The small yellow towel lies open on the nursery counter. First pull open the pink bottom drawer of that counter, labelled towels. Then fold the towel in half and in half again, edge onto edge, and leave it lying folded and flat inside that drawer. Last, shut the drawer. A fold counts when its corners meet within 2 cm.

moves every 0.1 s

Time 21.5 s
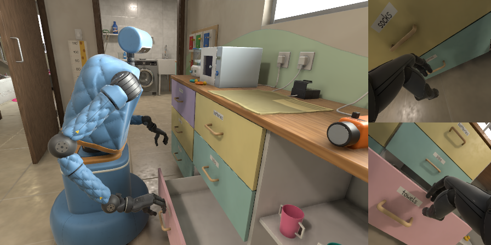C519 R474672436556581516577441527027t517525623i526569624m506569624r485569621e389584419 L460664598499600500412499453049t517486624i527421625m506421624r484420621e361605586

R523468474496511504500t500489500r499511500 L518483461503502493500e508505496
R524469474495512505500m500506500 L520481459503503492500e511506502
R525469474495513505500 L521481458502503492500e515508505
R526468473496513505500r500501500 L520481458502503492500e518509501
R526469473496513506500 L519482458502502492500e521510500
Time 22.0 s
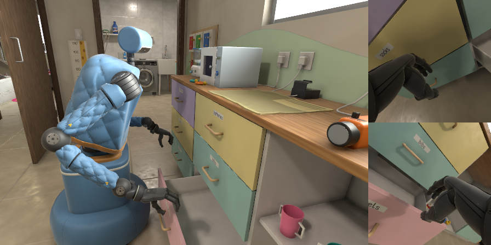C519 R487656421550587497586451512048t517514623i527579624m506579624r484580621e383578420 L472655576513599505411514458049t517486624i527421625m506421624r484420621e368608585

R526469474496512506500 L520481457502502492500e526511503
R526469474496512506500 L520481458502503492500e532512505
R525469473496512506500 L520481458502503492500e535512503
R526469473496512507500 L520482459502503492500e531510490
R526469473496512507500 L520482458502503492500e524507477
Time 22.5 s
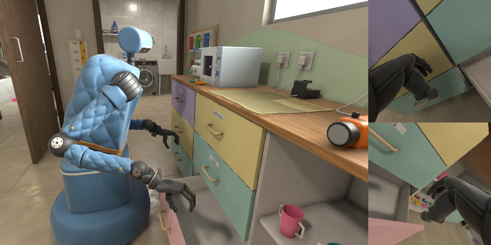C519 R503638404534592480593464493049t517514623i527579624m506579624r484580621e387584421 L485644551530595510412531463049t517486624i527421625m506421624r484420621e384614585

R526469473497512507500 L520481457502503492500e521504471
R526469473497512507500 L520481458502503492500e521503471
R526470473497512507500 L520481458501503492500e523502474
R524471476497511507500 L518483461501503492500e530502485
R514481485498507504500 L511488477501502495500e523501496
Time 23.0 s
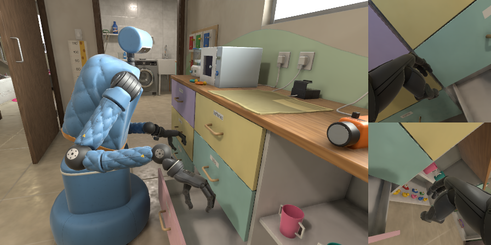C519 R517623390517594470593475475049t517514623i527579624m506579624r484580621e406592412 L497635529544589511416545469049t517486624i527421625m506421624r484420621e397616571

R504492495 L503495493
hold
R499498501500500500500
R499499501
hold
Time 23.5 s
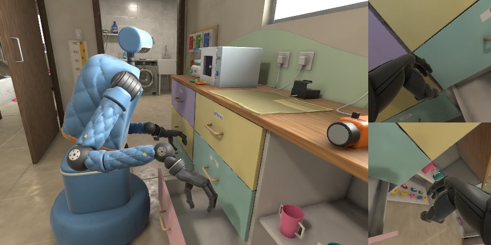C519 R517622390516594470593476474049t517514623i527579624m506579624r484580621e408592411 L497634528544589511416545469049t517486624i527421625m506421624r484420621e399616571

L499499501
hold
L500499501
R499499501 L500499501
hold
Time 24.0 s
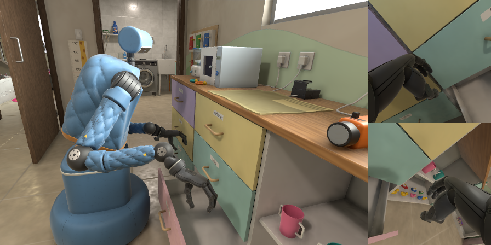C519 R517623390516594470593476474049t517514623i527579624m506579624r484580621e408592411 L497634529544589511416545469049t517486624i527421625m506421624r484420621e399616571

R499498501
hold
hold
R499497500 L499497501
R499492500e502501503 L499493501e501496501
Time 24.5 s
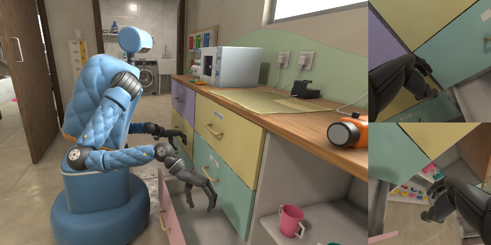C519 R516622390516594470593476474049t517514623i527579624m506579624r484580621e408592411 L497634529544589511416545469049t517486624i527421625m506421624r484420621e399616571

R500486500e503498504 L500487501500500499500e501490501
R499482501500500499500e503492503 L500481500e501483500
R499478501e502488501 L499478500e503480502
R499473500e503486500 L499474500e508479506
R499471500e504485499 L499472501e509479507
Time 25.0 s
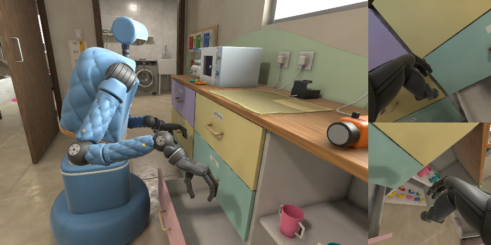C519 R516611390517594470593475474049t517514623i527579624m506579624r484580621e409587412 L497622529545589511417546469049t517486624i527421625m506421624r484420621e401607572

R499475500e503485499 L499475500e505479504
R499478500e503486500 L499478500e501479501
R500478500e503486501 L499479500e500479499
R500477501e503485500 L499478500e499478499
R499477501e502484500 L499477501e499478499
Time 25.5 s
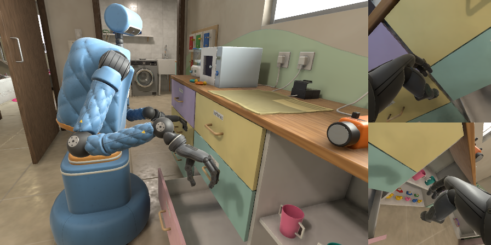C519 R517598390517594470593475474049t517514623i527579624m506579624r484580621e410579412 L497610529545589511417546469049t517486624i527421625m506421624r484420621e401595573

R499478500e502484501 L499479501e499478500
R499478500e502484501 L500479500e500478499
R499478501e502484501 L500478500e500478499
R499478501e502484501 L499477501e499478499
R499478501e502483501 L499479501e499478500
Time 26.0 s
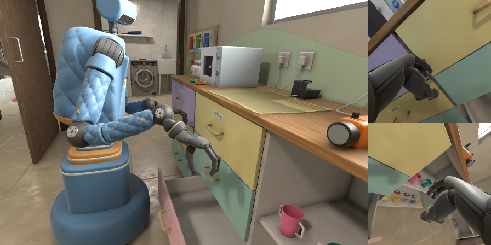C519 R517588390517594470593475474049t517514623i527579624m506579624r484580621e411570413 L497600529545589511417546469049t517486624i527421625m506421624r484420621e401583572

R499479500e502483501 L499480500e499478500
R499479500e503483501 L499479500e500478499
R499479501e503483502 L499479500e499478499
R499478501e503483502 L499479501e499478499
R499478500e503483502 L499479501e500478499
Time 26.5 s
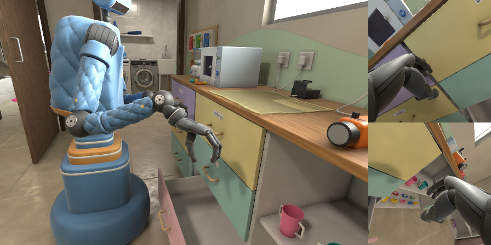C519 R516576390517594470593475474049t517514623i527579624m506579624r484580621e411560413 L497588529545589511417546470049t517486624i527421625m506421624r484420621e400571572

R499481500e503483503 L499481500e500478499
R500485501e502484504 L500485500e499478500
R500490501e502489504 L499491501e499484500
R499495501500500501500e502496503 L499496501500500501500
hold
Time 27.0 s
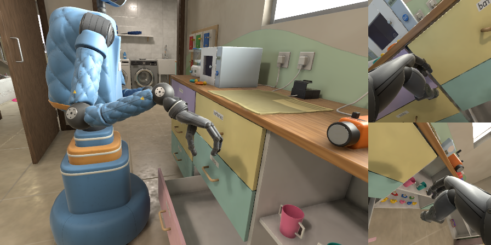C519 R517572390516594470593476474049t517514623i527579624m506579624r484580621e412553415 L497583529544589511416545470049t517486624i527421625m506421624r484420621e399562572

hold
hold
hold
R510482504501498497500 L504479490498505498500e513497504
R521467507502497495500 L509460479497509497500e526493506
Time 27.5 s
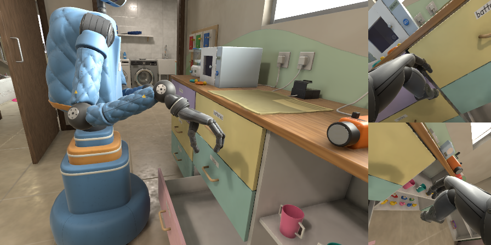C519 R520567391519594471593474475049t517514623i527579624m506579624r484580621e413553414 L499577526546588507416546473049t517486624i527421625m506421624r484420621e401562573

R525461509503496495500 L512453475497511497500e534490506
R524463509504496495500 L511454475496511498500e541485509
R524462509503496495500 L511453475496511498500e548479513
R524462510503496495500 L511453476496511498500e551473513
R524463510504496495500 L511454476496511498500e550468511
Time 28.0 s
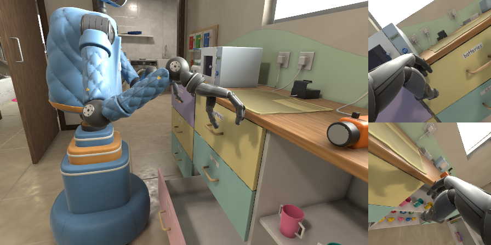C519 R533549396528593478592468480049t517514623i527579624m506579624r484580621e429549409 L505555513549587494414548486049t517486624i527421625m506421624r484420621e424552578

R524463509504496495500 L511454475496511498500e548463509
R524462509503496495500 L511453475496511498500e546458508
R524462509503496495500 L511453476496511498500e543454507
R524462509504496495500 L511454476495511499500e539450506
R524462509504495495500 L511454476495511499500e535447504
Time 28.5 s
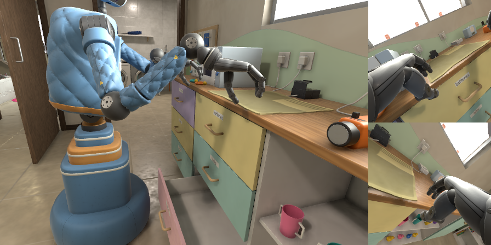C519 R549528402538592488591460485049t517514623i527579624m506579624r484580621e445541406 L512528497549584475414551501049t517486624i527421625m506421624r484420621e448529582

R524463509503495495500 L512453476496511499500e530444503
R522466508503496495500 L511456477496511499500e524446501
R512477506 L506472486497507499500e513466501
R503491503 L500490497e504489501
L498497501
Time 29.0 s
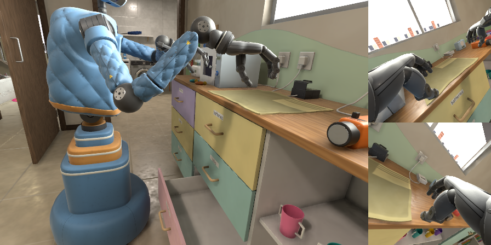C519 R557517404543590493589457487049t517514623i527579624m506579624r484580621e456534405 L516514489546582466415552510049t517486624i527421625m506421624r484420621e459507583

hold
R498498500
L499499501
hold
R498497501
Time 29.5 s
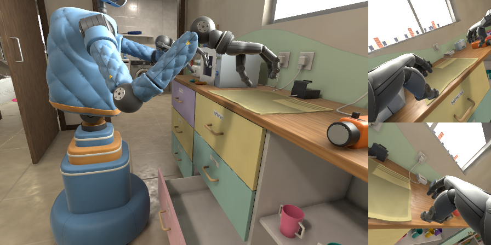C519 R556517404543590493589456487049t517514623i527579624m506579624r484580621e455534405 L516514489546582466415552510049t517486624i527420625m506421624r484420621e459508583

hold
hold
hold
R512503504500495500500 L517504506499499498500e503488506
R526509508500490500500 L536510511499499496500e505476511
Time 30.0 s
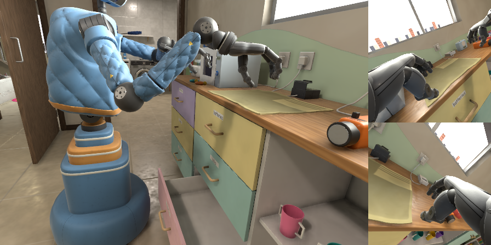C519 R558517405543590494589456490049t517514623i527579624m506579624r484580621e457534405 L519515489547581466416553509049t517486624i527420625m506421624r484420621e459506584

R532512510500488501500 L545512515499499495500e505474509
R531511510500488501500 L544511514499499495500e503487502
R530510510500488500500 L543511514499499495500e501500495
R530510510499488499500 L543512514498499495500e499507492
R530510510499488499500 L543511514498499495500
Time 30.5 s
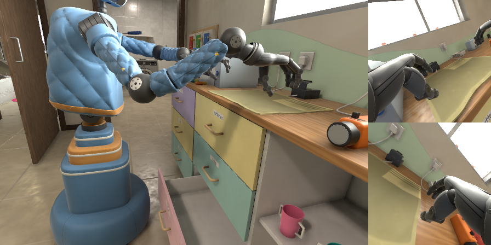C519 R578525411542591504590458513049t517514623i527579624m506579624r484580621e467527408 L547523498556575465421561506049t517486624i527420625m506421624r484420621e460500585

R530511511500488500500 L542512513499499495500
R527511509500490500500 L537512512499499495500
R522512508500492500500 L530513510499500496500
R512513505499495500500 L517514506
R503515503 L505515502
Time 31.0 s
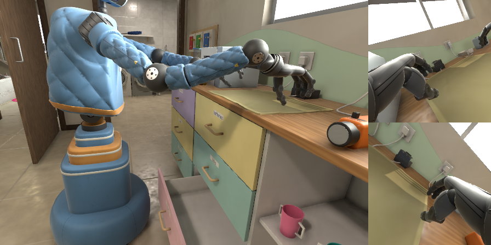C519 R590533415540591510587459526049t517514623i527579624m506579624r484580621e477519415 L563531502560572464424565505049t517486624i527420625m506421624r484420621e460505576

R499516501 L499516501
R498515501 L498515501e497508491
R498508501 L498509500e499504493
Le500501495
R499501501
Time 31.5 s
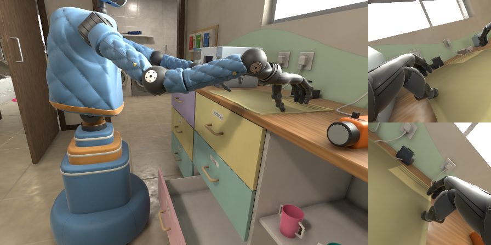C519 R589538415540591509587459526048t517515623i527579624m506579624r484580621e476522416 L563537502560572464425565505047t517484623i527420625m506421624r484420621e458509573

L499499501t499502500
R497501501t500496500i500503500m500503500r500502500 L498499501500499500500t499505500i500498500m500497500r500498500
R490501504500500503500t500493500i500504500m500505500r500504500 L492499504502495505500t499510500i501494500m500494500r499494500
R483501506499500506500t500491500 L486500506504491510500t499512500m500494500
R479501508498500507500t500490500 L482501507505489513500t499513500
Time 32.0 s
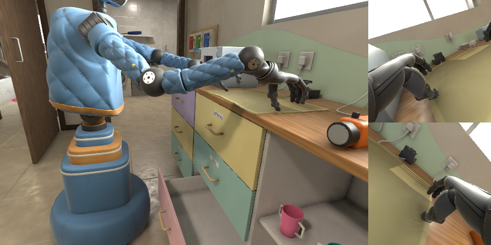C519 R586538416537593509589462526052t516514623i527583624m506583624r484583621e475523414 L560537504557577471420560501054t518486623i527416625m506416624r484416621e459507575

R478502508498500507500t501490500r500501500 L481502507505489514500t499513500
R478503508499500507500 L481503507504490515500t498513499
R478503507499500507500t501492500 L482504507504490515500t498513499e503489495
R478503507499500507500 L480505507504490514500t497512499e502490494
R476504508498500507500t501494500 L478505508504490514500t497512499
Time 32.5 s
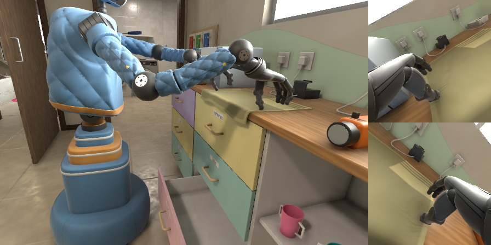C519 R575539419525597506593474527058t516509623i527583624m506584624r484584621e470526410 L550538508539591486408537487060t518490623i527415625m506414624r484415621e461500575

R474504508498500507500t501494501 L476505508503491514500t497512499
R474504508499500507500t501495501 L476506509503492514500t497511499
R475504507499500508500 L477506509503492514500
R477505507499500508500t502496500 L479507508502493513500e502493497
R486506505498500509500t501497500 L487507505500496512500t497505500e502489496
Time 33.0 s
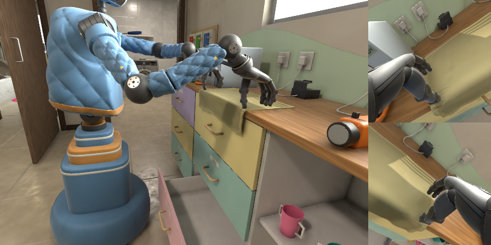C519 R562540423511599502595489528060t517507624i527583624m506584624r484584621e464527406 L537540512513599494404511473067t517497623i527415625m506414624r484415621e461497574

R495507503497500510500t501498500 L496507503499499511500t497504500e501493493
R499505501498500507500t501499500 L500506502499500507500t497501500
Rt501499500i500498500m500499500r500499500 Lt499499500i500502500m500501500r500501500
Rt501513500i499491500m500496500r501494500 Lt501483501i499509500m500504500r501506500
Rt501528497i499484499m500492499 Lt502468498i499517498m500509499
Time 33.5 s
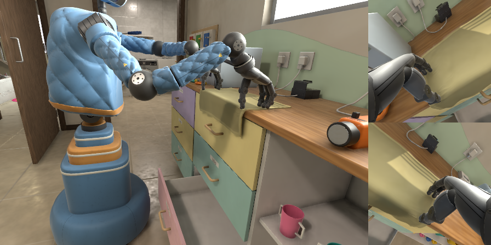C519 R561541423503600500596498528059t517506624i527581624m506583624r484582621e468525407 L536541512505600493404502473067t516499623i527417625m506415624r484416621e462495572

Rt502539493i498479497m500488498r500495500 Lt503458494i498521497m500512499r500505500
Rt503539491i499481496m500488498r501494500 L501503502t503459492i499518496m500512498r500505500
Rt502528490i498482495m500484498r501490500 Lt503471490i499517496m500516498r501510500
Ri499485496m500486498r501486500 Lt502483493i499515496m500516498r501514500
Rt501513495i499485496m500488499r501488500 Li499514497m500513499r501514500
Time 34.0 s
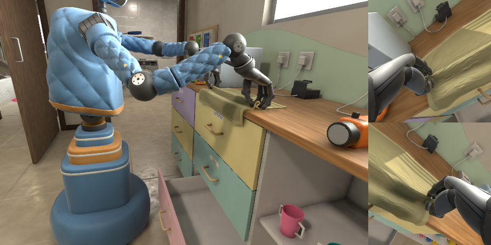C519 R561542423503600500596497528003t519543618i525560622m506564622r485569621e467525407 L537542512505600493404503473004t519458618i525439622m506434622r485429621e462495573

Rt502514493i499484495m500491498r501490500 Lt501487494i499515496m500510499r501511500
R498500500t502517492i499482494m500490498r501492500 Lt502484493i499516495m500510499r501508500
Rt502518491i498481493m500490497r501494500 Lt502482492i499517494m500510498r501506500
Rt502519491i498481493m500490497r500495499 Lt502481491i498518493m500510497r500505500
Rt502521490i498480492m500490497 Lt502480491i498519493m500511497r500504500
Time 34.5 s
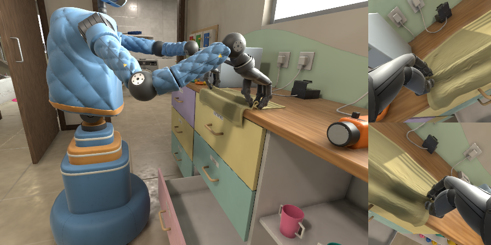C519 R561541423503600500596497528001t519542619i525559624m506559623r487556621e467525407 L537542512505600493404503473002t519459619i525441623m506440623r487443621e462495573

Ri498479492m500489497r500497500 Lt502479490i498520492r500503500
Rt503523489m500489496r500497500 Lm500511496r500503500
Ri498478491m500489496r500497500 Lt503477489i498521492m500512496r500503500
Rt503525488m500489495r500497500
Ri498478490m500488495 Lt503476489i498521491r500502500
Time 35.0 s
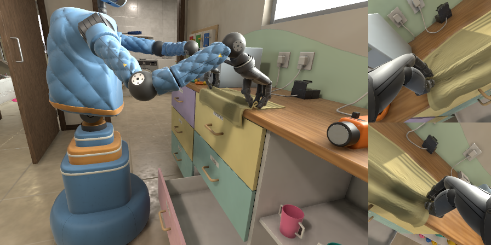C519 R561541423503600500596497528000t519541620i524557625m506557624r487552621e467525407 L537541512505600493404503473001t518460620i524443624m506442624r487447621e462495573

Rt503526487i498477490r500498500 Lt503474488i498522490m500512495r500502500
hold
Rm500488495 Lt503474487i498523490m500513495r500502499
Rt503527487i498476490r500499500 Lt503474487
R495492499m500488494 L495493500500501500500r500502500
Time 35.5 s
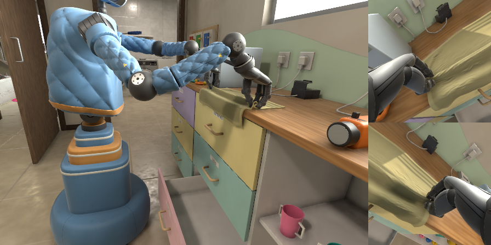C519 R561541423503600500596497528000t518540621i524557625m506556625r487550621e467525407 L536541512505600493404503473000t518460621i524443625m506443625r487450621e462495573

R488472497500500500500t503528486i498476489m500487494r500499500 L488472498500504499500t503472486i498524489m500514494e502480510
R484452496t503529485i498476488r500498500 L483453496500507498500e503466514
R481443497500501498500 L479444496501508498500r500501500e501459513
R480446496500501498500t503530485i498475489 L477447495501509499500i498524489r500501500e499462511
R477450494501500498500 L475449494501510498500e496460511
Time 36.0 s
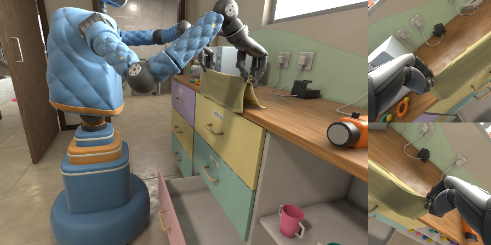C519 R553516421506600500596494527000t518540621i524556626m506555625r487548621e468518402 L527517509507600494401506487000t518460621i524443625m506444625r487452621e462478580

R471453493501499497500e498487491 L471452493501511497500i498525489m500513494e494462511
R466454492501500497500t503531484m500487494e494489488 L466454492501511497500t503471485e491461511
R470465493501500498500i498474488e491488486 L470465493501509497500e492470508
R484482497e494492491 L484482497500505499500t503470485i498525488m500513493e496486503
R496495500500500500500
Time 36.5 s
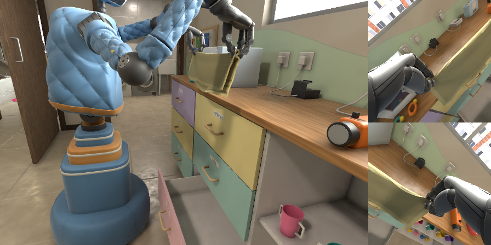C519 R540500417510599502596490528000t518539622i524556626m506554625r487548621e464511396 L514500506511599494401511502000t519460622i524444626m506445625r487452621e459460585

R500500501t504532484m500487494 Lm500513493
Lt503469484
Rm500487493
Ri498473488m500486493 Li498526488
Rt504533483
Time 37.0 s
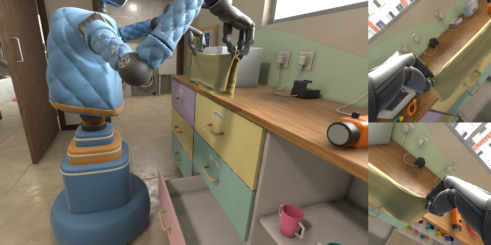C519 R540500417510599502596490528000t518539622i524556626m506554626r487548621e464511395 L515500506511599493401511502000t519460622i524444626m506445625r487452621e459461585

Lm500514493
Ri498473487
hold
Rt504534482
Lt503468484i498526488
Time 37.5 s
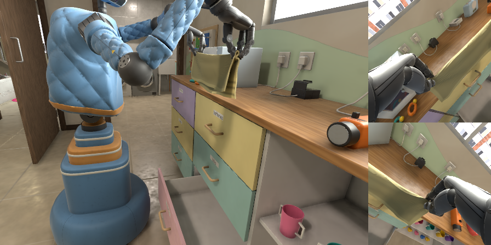C519 R541500417510599502596490528000t518539623i524555626m506553626r487548621e464511395 L515500506510599493401511502000t519461622i524444626m506446626r487452621e459461585

hold
hold
Li498527487m500514492
Lm500515492
hold
